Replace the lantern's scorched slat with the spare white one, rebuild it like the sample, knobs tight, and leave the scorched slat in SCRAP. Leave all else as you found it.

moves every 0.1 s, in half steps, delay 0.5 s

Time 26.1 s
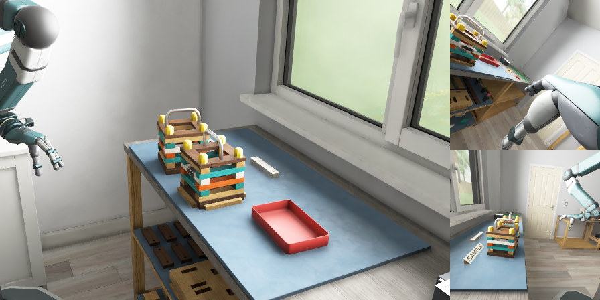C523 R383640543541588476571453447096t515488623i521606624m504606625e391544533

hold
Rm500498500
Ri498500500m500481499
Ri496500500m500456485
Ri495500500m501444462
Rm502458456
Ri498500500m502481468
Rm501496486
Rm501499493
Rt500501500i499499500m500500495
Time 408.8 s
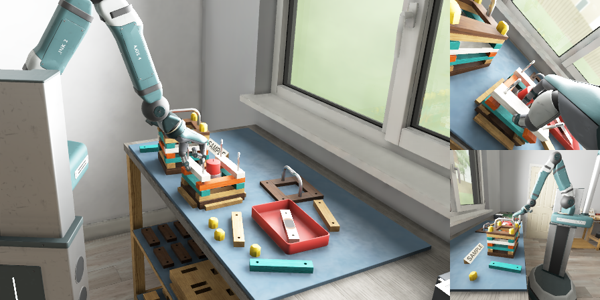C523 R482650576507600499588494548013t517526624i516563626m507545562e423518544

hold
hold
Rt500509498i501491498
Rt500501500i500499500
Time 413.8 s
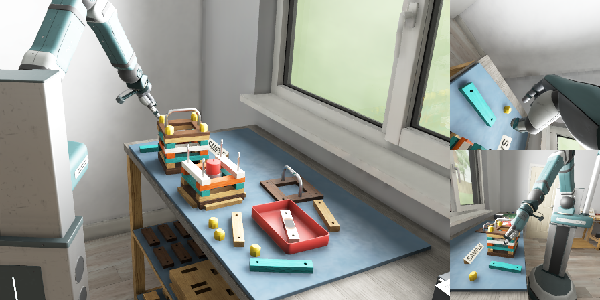C523 R441641668552584514473500596026t516518624i515575625m507544574e405528579

hold
hold
hold
hold
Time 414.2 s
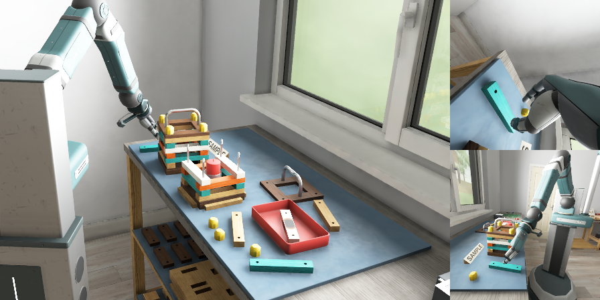C523 R440661668552584514473500596026t516518624i515575625m507544574e408540589

R497516499
R497534499
R500542500
R500538500
R500522500
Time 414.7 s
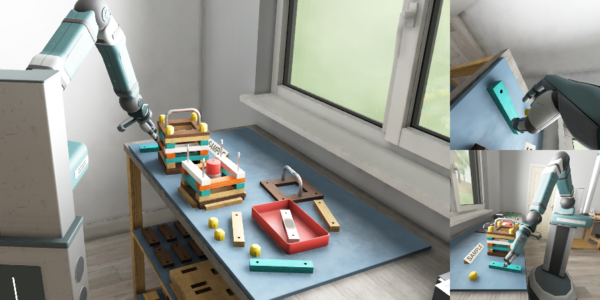C523 R440663668552584515473500596026t516518624i515575625m507544574e409542590

hold
hold
R499500498500500500500t500505500i500496500
hold
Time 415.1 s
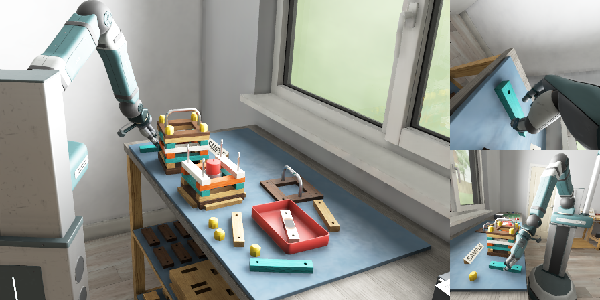C523 R440669668552584515473500596026t516518624i515575625m507544574e410546593

R500500500t500505500i500496500
Rt500504500i500496500
Rt500504500i500496500
Ri500496500
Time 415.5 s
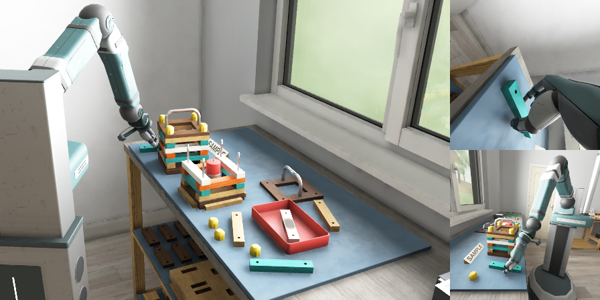C523 R440672668552584515473500596026t516518624i515575625m507544574e410548594

Rt500504500i500496500
Rt499504500i500496500
Rt499501500i500498500
Rt500507498i501493498m500500498
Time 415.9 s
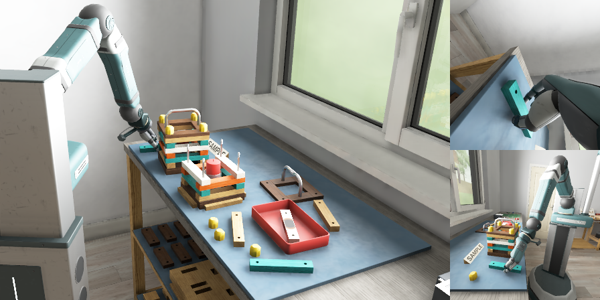C523 R440672668552584515473500596017t516524624i515570625m507544574e410548594

Rt501513496i502487496m500500497
Rt501515496i502485496m500500497
Rt502516496i502485496m500500497
Rm500500497
Rm500500497
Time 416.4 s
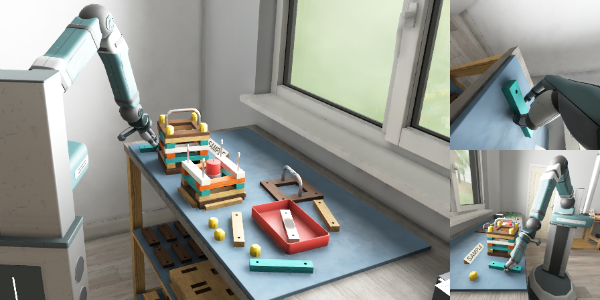C523 R440672668552584515473500596014t515527625i515567626m507544574e410548594

Rt501515496m500500497
hold
Rm500500497
hold
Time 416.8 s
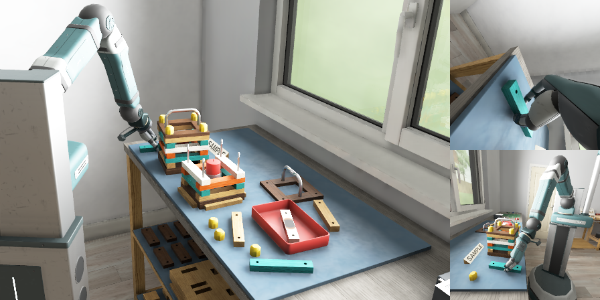C523 R440672668552584515473500596012t515528624i516565625m507544571e410548594

Rm500500497
hold
R500496500
R500480500m500501499
R500460500
R500442500
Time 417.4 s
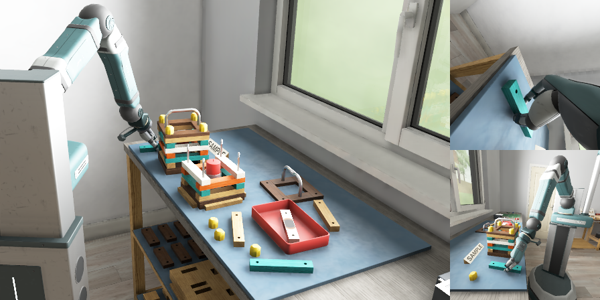C523 R440672668552584515473500596012t516528624i516566625m507544565e410548594

R500430500
R500414500
R502400499
R504392500
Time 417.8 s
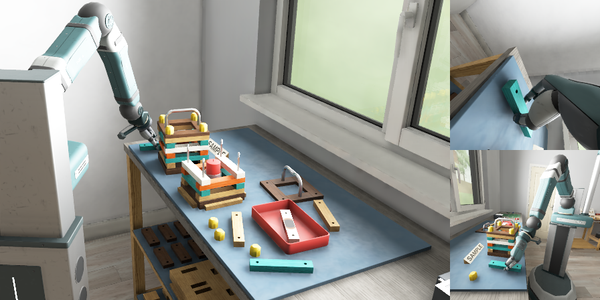C523 R440669668552584515473500596012t516528624i516566625m507545563e410546593

R513394499500502500500
R534404500500506500500
R558416498500510500500
R584444495500514500500
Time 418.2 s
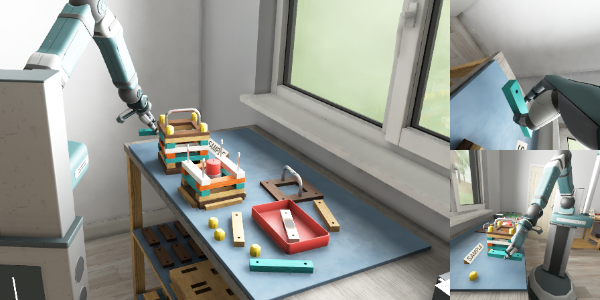C523 R440653668552584515473500596012t516528624i516566625m507545563e407536586

R601470493500518500500
R607490487500518500500
R608498482499518498500
R608500477501518497500
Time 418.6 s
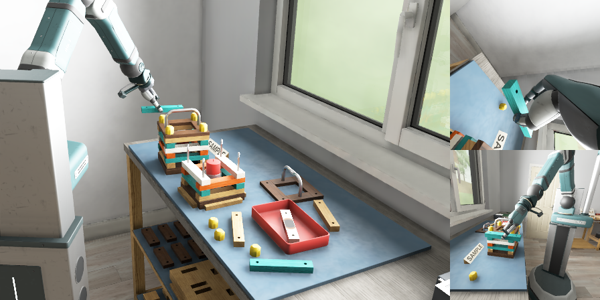C523 R445631667552584513476500597012t516528624i516566625m507545563e404525574

R609502474502518499500
R606502469500518500500
R606500465499518498500
R604500461499516498500
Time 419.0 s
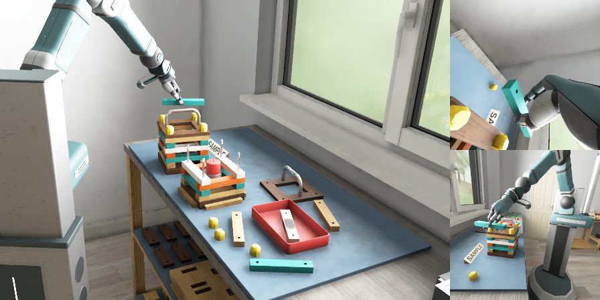C523 R466625665553584506488500599012t516528624i516566625m507545563e410525572

R602500458501516497500
R600502454500518500500
R598502451500518500500
R597500449501516497500
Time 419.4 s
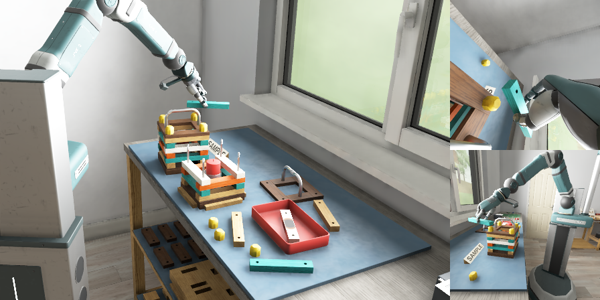C523 R489625660554584499501500600012t516528624i516566625m507545563e418529572

R595500445501516497500
R593500440500516500500
R591500437500516500500
R590500435499516498500
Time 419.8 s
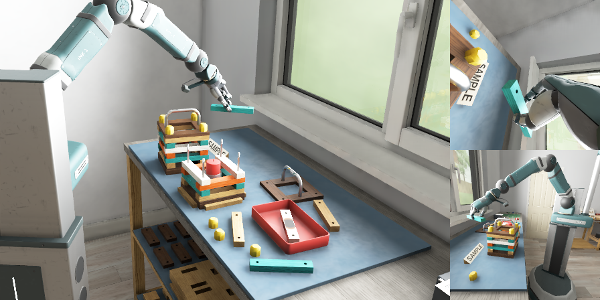C523 R510626650553584492514500599012t516528624i516566625m507545563e427534571

R587500434499516498500
R583502431500516500500
R583502427500516500500
R581500424501516497500
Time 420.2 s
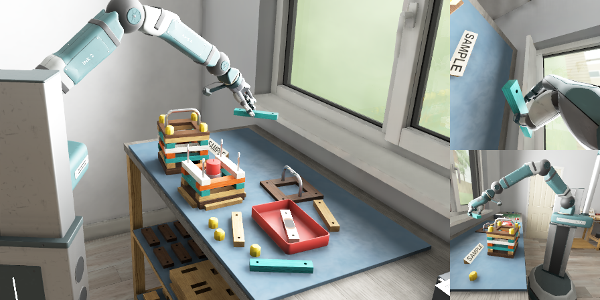C523 R530626638552584486526500596012t516528624i516566625m507545563e436539568

R578500421501516497500
R574500418499514498500
R571500418499514498500
R570500416500516500500
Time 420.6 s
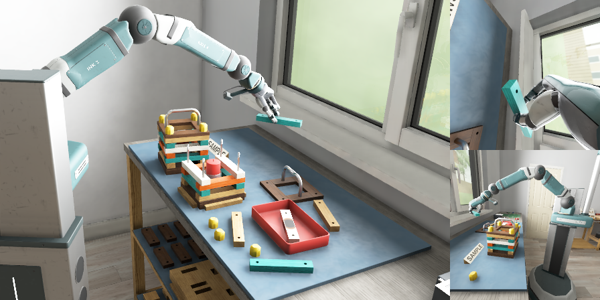C523 R549626624550584479538500593012t516528624i516566625m507545563e445545564

R567500413500516500500t502515496
R562502414499514498500
R557502416499512498500
R545500432499510498500
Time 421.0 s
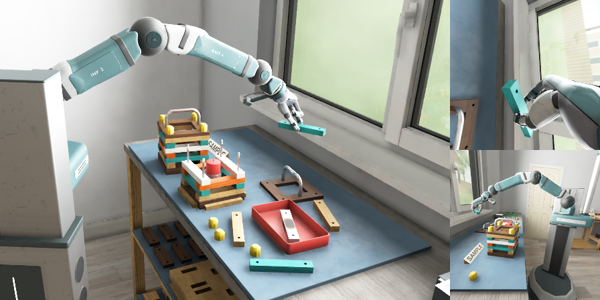C523 R565626607548584474548500588012t516528624i516566625m507545563e452551559

R530500451500508500500
R515498473
R506500490
hold
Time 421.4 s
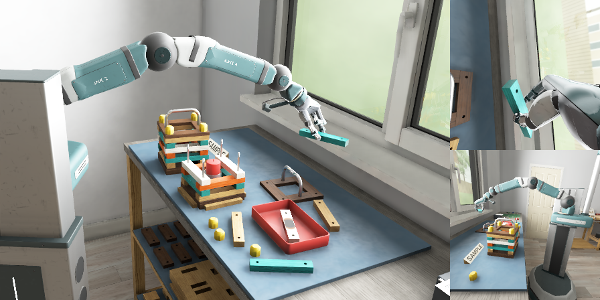C523 R579627589545584468557500582012t516528624i516566625m507545563e459560553

hold
hold
B496500504
B490500510
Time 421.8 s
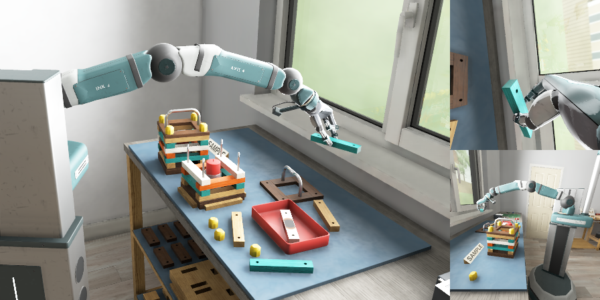C523 R585627580543584466561500579012t516528624i516566625m507545563e463566549

R499498498 B483500518
B476499525
R498498501 B469499532
R498498501 B462499537
B456498543
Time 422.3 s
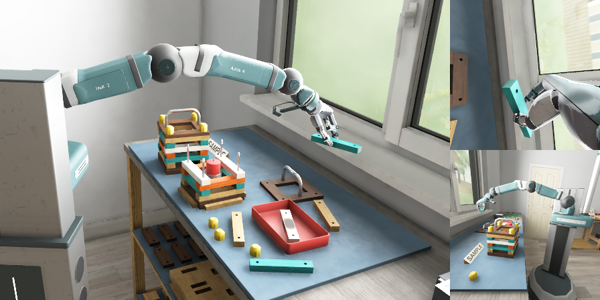C523 R585627580544583466561500579012t516528624i516566625m507545563e463566548

R500500500 B451498551
R498500501 B446497555
B442497558
R500498500 B438496563
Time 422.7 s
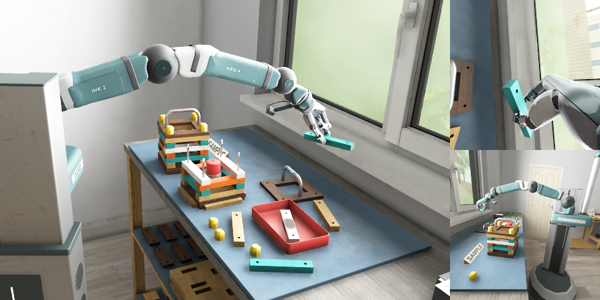C523 R579627585546583470555500584012t516528624i516566625m507545563e460566544

B434496566
B431496569
B429495570
R498500501 B428495573
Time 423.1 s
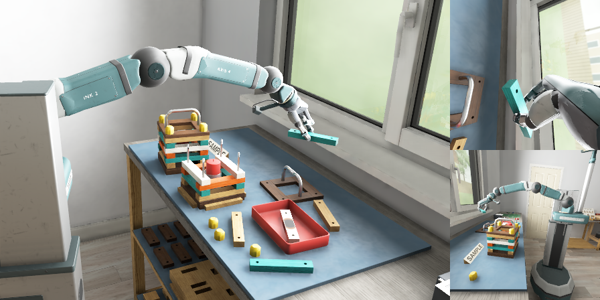C523 R567627592550583477542500591012t516528624i516566625m507545563e456566534

B428495572
B428495571
B429495572
B430495570
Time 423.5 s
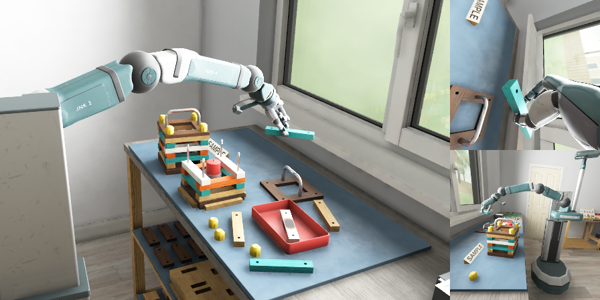C523 R550627598553584487523500597012t516528624i516566625m507545563e452566519

B432495567
B435496564
B440496560
B444496556
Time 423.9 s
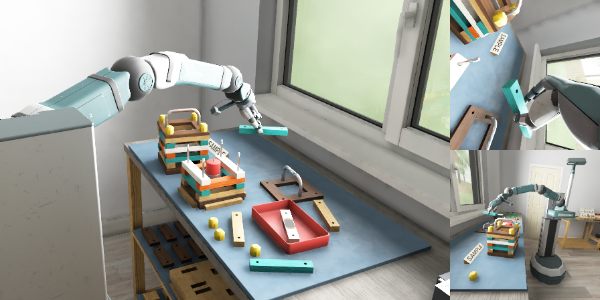C523 R529627601555584499501500600012t516528624i516566625m507545563e451566503

R499502503 B448497551
B453497545
R502500499 B459498540
B466498534
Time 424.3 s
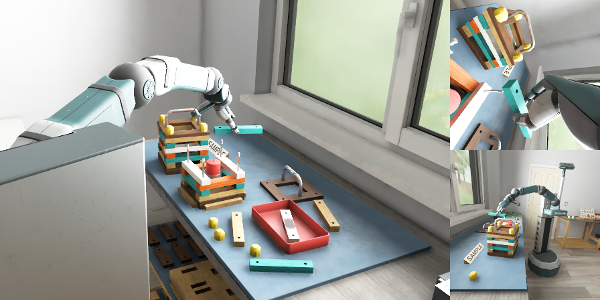C523 R510627599554584511480500598012t516528624i516566625m507545563e454566487

R500500500 B472498527
B479499520
R501500502 B486499511
R503500501 B493499505
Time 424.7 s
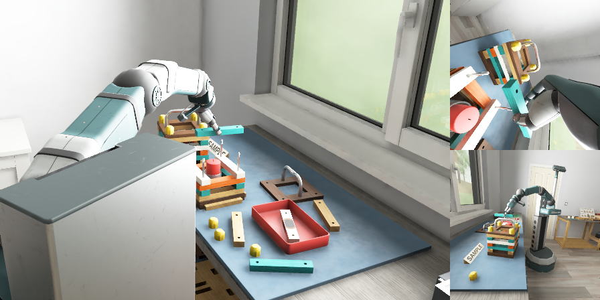C523 R496627595551584519465500594012t516528624i516566625m507545563e458566476

hold
hold
hold
hold
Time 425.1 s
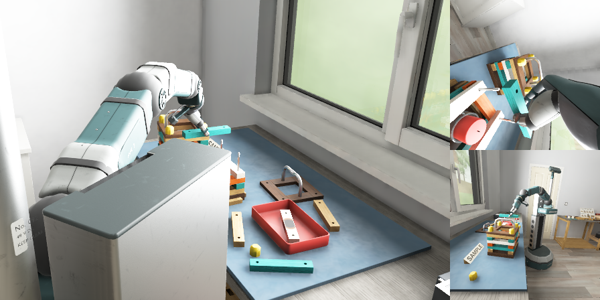C523 R488627592550584524456500590012t516528624i516566625m507545563e462566470

hold
hold
hold
hold
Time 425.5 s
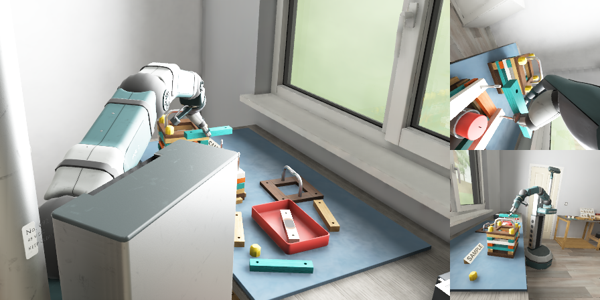C523 R489627592550583524456500590012t516528624i516566625m507545563e463566469

R500502500 B500500500
R496510502502498499500
R493522504501496497500
R492526502501496497500
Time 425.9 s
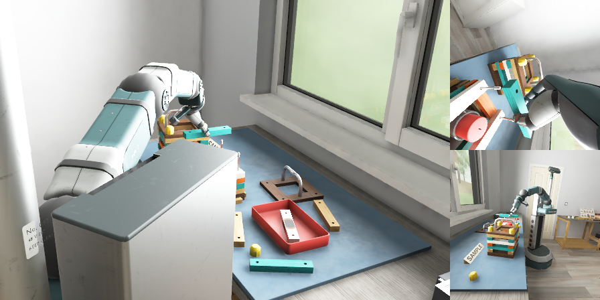C523 R488627592549583524456500590012t516528624i516566625m507545563e463566469

R493526504
R496520502502498499500
R498514501
R499506498
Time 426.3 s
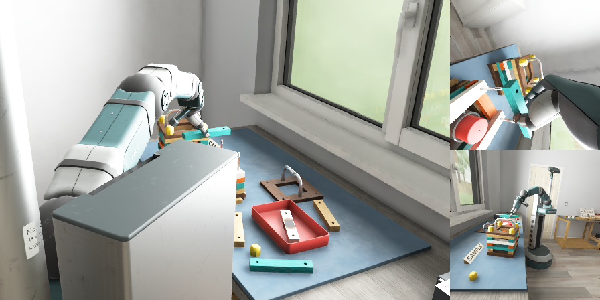C523 R487628592550583525455500589012t516528624i516566625m507545563e462566469

R499502498
hold
hold
R500502500499502503500
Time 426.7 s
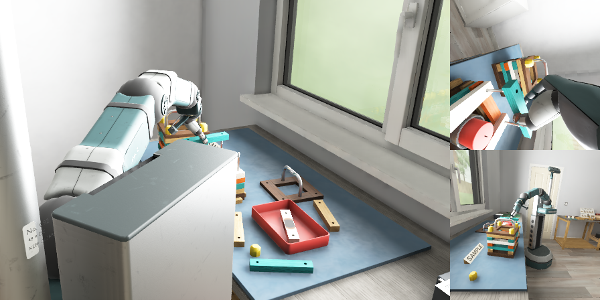C523 R486633593551582526453500588012t516528624i516566625m507545563e462569470

R501504502497504504500
R501506502497504504500
R500508500
R500506500
R500506500
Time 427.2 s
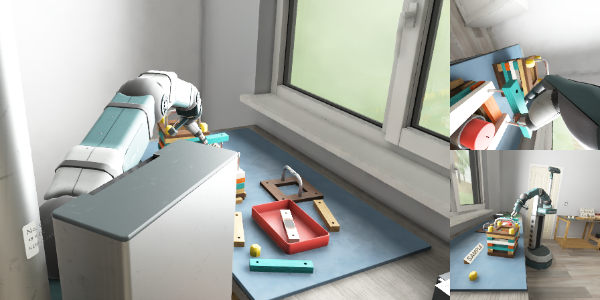C523 R486634593550582526453500588012t516528624i516566625m507545563e462569470

R500506500
R502506499
hold
R501502502
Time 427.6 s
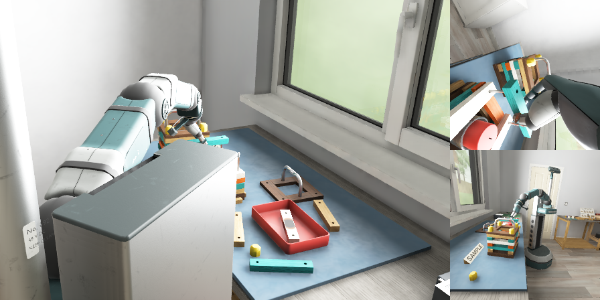C523 R486636593549584524455500589012t516528624i516566625m507545563e462571470

R498502501
hold
R497500499
R498500496
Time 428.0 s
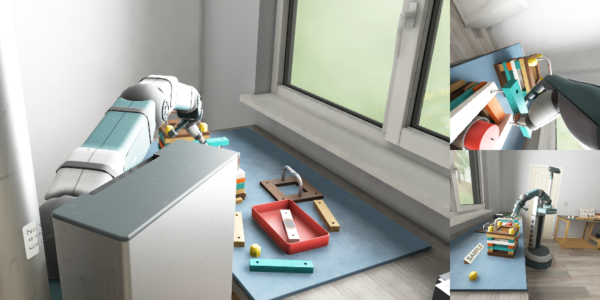C523 R486637593549584524455500589012t516528624i516565625m507545563e462572471

R501502497
hold
R502500499
R503500501
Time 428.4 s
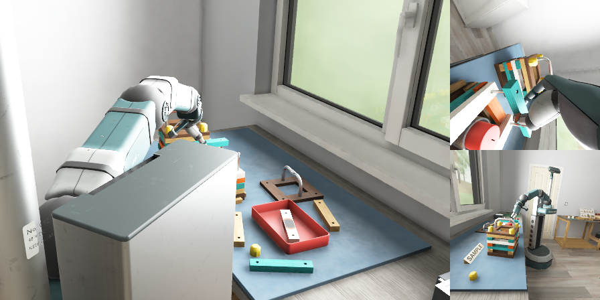C523 R486637593549584524455500589012t516528624i516565625m507545563e462572471

R503504501
R500508500
R500508500
R500510500
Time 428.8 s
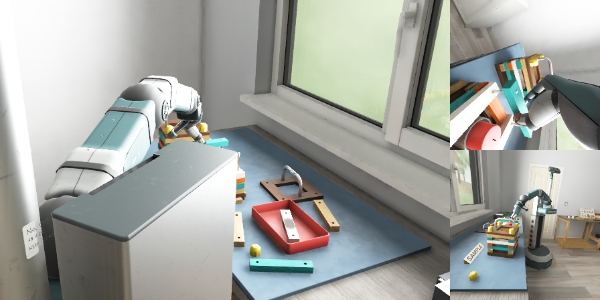C523 R486638593549584524455500589012t516528624i516566625m507545563e462572471

R500510500
R500510500
R499510498
R499510498
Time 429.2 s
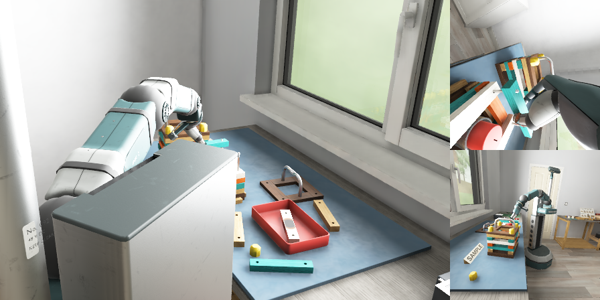C523 R486639593549584524455500589012t516528624i516565625m507545563e462572471

R500510500
R500510500
R500510500
R500510500
